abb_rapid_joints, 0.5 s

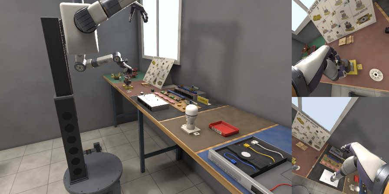R joints 117 13 -78 104 -97 102 -90, 449 47 1373, 0 0 -100, 100 0 0, 96, tips 15 -12 123, 21 106 124, 4 106 125, -13 107 122, -28 104 102. L joints -10 30 -10 122 1 -77 46, 432 305 912, 0 1 -100, -92 -39 0, 11, tips 20 -28 106, 17 -65 108, 6 -45 68, -10 -41 61, -22 -41 54. Torso joints 846. Camera -48 -1210 1237, 38 87 -31, 91 -40 -3
T_ROB_R: MoveAbsJ [117.5,12.9,-78.0,104.4,-96.7,101.8,-90.1], vmax, fine, tool0;
T_ROB_R: g_MoveTo 96.0;
T_ROB_R: Set_thumb [14.9,-12.0,123.1];
T_ROB_R: Set_index [21.1,105.6,124.2];
T_ROB_R: Set_middle [3.9,106.3,125.3];
T_ROB_R: Set_ring [-12.6,106.7,121.6];
T_ROB_R: Set_little [-28.1,104.3,102.2];
T_ROB_L: MoveAbsJ [-10.2,30.0,-9.8,121.6,0.7,-77.5,46.1], vmax, fine, tool0;
T_ROB_L: g_MoveTo 11.5;
T_ROB_L: Set_thumb [19.8,-28.5,106.0];
T_ROB_L: Set_index [17.5,-65.3,108.2];
T_ROB_L: Set_middle [6.3,-44.6,67.6];
T_ROB_L: Set_ring [-10.2,-41.0,60.6];
T_ROB_L: Set_little [-22.0,-41.0,54.3];
Set_torso [845.8];

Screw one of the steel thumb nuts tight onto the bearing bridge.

T_ROB_R: MoveAbsJ [117.5,12.8,-78.0,104.3,-96.7,101.8,-90.1], vmax, fine, tool0;
T_ROB_L: MoveAbsJ [-10.1,30.0,-9.7,121.6,0.7,-77.5,46.1], vmax, fine, tool0;
T_ROB_L: g_MoveTo 0.0;
T_ROB_L: Set_thumb [16.3,-39.1,103.4];
T_ROB_L: Set_index [20.3,-53.0,104.5];
T_ROB_L: Set_middle [6.3,-44.5,69.2];
T_ROB_L: Set_ring [-10.3,-41.0,61.1];
T_ROB_L: Set_little [-21.1,-41.0,55.5];
